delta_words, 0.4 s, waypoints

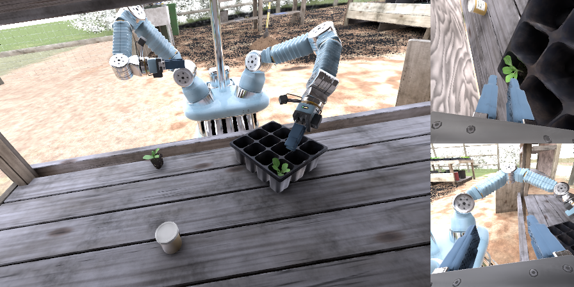R -162 202 842, 97 10 22, 23 -15 -96, 74. L 189 398 501, -55 58 -60, 35 81 47, 19. Camera 931, -7 59 81, 99 12 0

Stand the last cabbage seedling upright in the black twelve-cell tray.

R right 7 down 44 near 41 tipnear 2 cw 13 tipleft 10 close 19 L right 40 up 51 away 40 ccw 5 tipright 5 open 47
